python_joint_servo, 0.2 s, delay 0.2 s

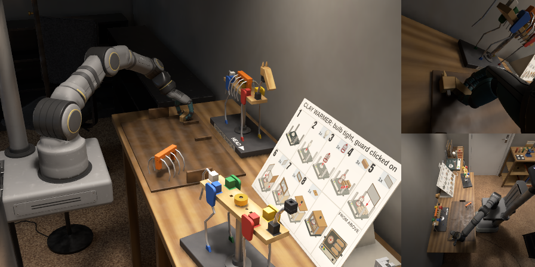R joints -52 64 -8 54 -35 61 111, 526 359 29, 10 10 -99, 73 -68 0, 14, tips 13 25 104, 19 52 105, 5 51 105. Torso joints 576. Base. Camera 44 -1222 761, 29 85 -44, 95 -33 0
arm.servo_j([-0.910, 1.109, -0.146, 0.938, -0.603, 1.071, 1.938])
arm.gripper.move(0.014)
arm.move_thumb(0.013, 0.025, 0.104)
arm.move_index(0.019, 0.052, 0.105)
arm.move_middle(0.005, 0.051, 0.105)
torso.move(0.576)
base.move(0.000, 0.000, 0.000)

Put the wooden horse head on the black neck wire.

arm.servo_j([-0.905, 0.961, -0.158, 1.059, -0.606, 1.063, 1.913])
arm.gripper.move(0.000)
arm.move_thumb(0.015, 0.042, 0.099)
arm.move_index(0.019, 0.044, 0.102)
arm.move_middle(0.005, 0.043, 0.102)
